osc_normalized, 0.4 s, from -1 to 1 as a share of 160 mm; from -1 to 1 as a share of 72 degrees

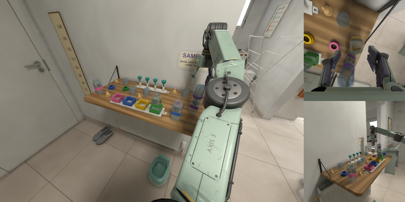R 854 -85 158, -1 1 -100, 21 -98 -1, 75. Base. Camera 241 26 405, 79 24 -57, 29 -96 0

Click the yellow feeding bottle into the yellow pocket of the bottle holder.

[0.015, -0.022, -0.014, -0.001, 0.000, -0.015, -0.26, 0.000, 0.000, 0.000]
